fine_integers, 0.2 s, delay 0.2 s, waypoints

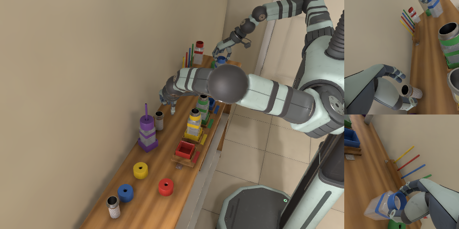R 456 -367 117, 1 -1 -100, 94 34 1, 35, tips 13 15 104, 20 63 105, 5 63 105, -8 34 53. L 547 103 144, -1 -1 -100, -67 74 0, 48, tips 13 -9 105, 20 -69 106, 5 -70 106, -8 -35 53. Base. Camera 245 875 875, 26 -69 -68, -93 -37 2
45590,-36657,11720,17919,25647,-25,3527,1269,1499,10419,1984,6289,10516,549,6283,10497,-827,3357,5321,54693,10316,14431,11297,-29178,20,4804,1279,-883,10497,2046,-6911,10564,483,-6984,10558,-811,-3477,5284,0,0,0

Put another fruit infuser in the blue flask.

45521,-36641,12583,18092,25498,58,2037,1357,3537,9925,1864,5216,10328,546,5295,10223,-827,3358,5041,59199,10104,12135,13071,-28665,-52,4840,1290,-839,10495,2044,-6943,10564,480,-7013,10557,-814,-3451,5444,-4,54,1
